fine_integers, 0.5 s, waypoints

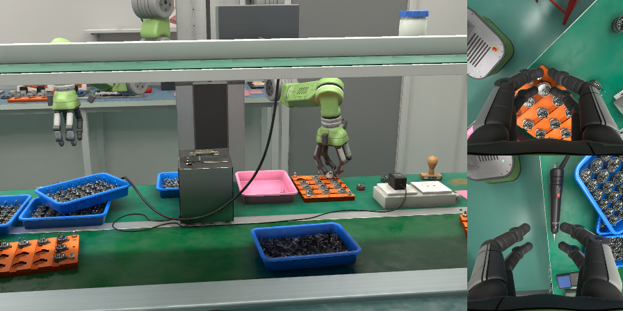R 433 -443 157, 0 1 -100, 100 -7 0, 47, tips 18 -31 146, 18 31 146, -18 31 146, -18 -31 146. L 471 363 41, -13 12 -98, 70 71 0, 5, tips 18 11 145, 18 -10 144, -18 -19 146, -18 17 147. Base. Camera 1971 -67 525, -96 7 -27, 8 100 -1
43329,-44339,15699,-22905,-21318,-125,4654,1833,-3112,14643,1842,3143,14625,-1842,3102,14623,-1842,-3075,14634,47083,36269,4056,-11320,-27522,-977,502,1842,1105,14464,1842,-997,14376,-1842,-1915,14625,-1843,1709,14659,0,0,0

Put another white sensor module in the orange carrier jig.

43334,-44327,15704,-22902,-21316,-136,4685,1833,-3172,14650,1842,3187,14624,-1842,3120,14607,-1842,-3154,14648,47179,36290,3614,-11150,-27555,-964,463,1842,1141,14466,1842,-1051,14444,-1842,-1072,14427,-1842,880,14415,2,1,0
